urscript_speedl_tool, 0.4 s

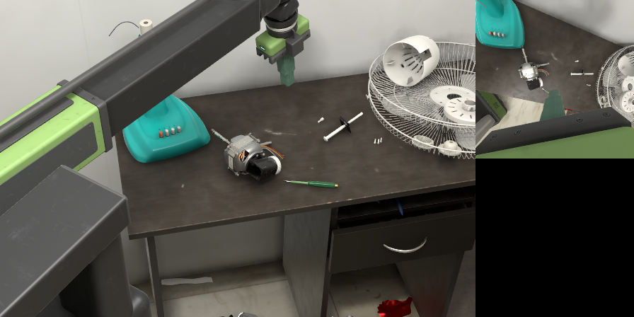R 94 1047 1368, 11 98 13, 74 -17 65, 0. Camera 1314, -1 68 73, 100 1 0

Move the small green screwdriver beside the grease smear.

speedl(in_tool([-0.004, -0.014, 0.089, 0.01, 0.00, 0.00]), a=5)
rq_move(255)
